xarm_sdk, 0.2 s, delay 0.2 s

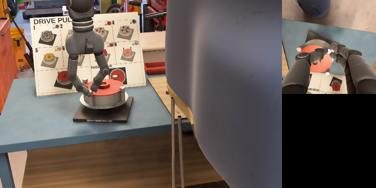R 538 282 123, 0 -1 -100, 3 100 -1, 4, tips 0 -14 176, 15 13 178, -15 13 178. Camera -428 410 534, 87 -26 -42, -30 -95 -2
arm.set_servo_cartesian([537.6, 282.2, 122.8, -179.3, 0.1, 178.5])
arm.set_gripper_position(24)
arm.move_thumb(0.0, -14.0, 176.4)
arm.move_index(15.2, 12.6, 177.8)
arm.move_middle(-15.2, 12.9, 178.1)

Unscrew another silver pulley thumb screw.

arm.set_servo_cartesian([539.2, 285.8, 121.9, -179.5, 0.5, 136.2])
arm.set_gripper_position(26)
arm.move_index(15.2, 13.1, 177.7)
arm.move_middle(-15.2, 13.0, 178.0)
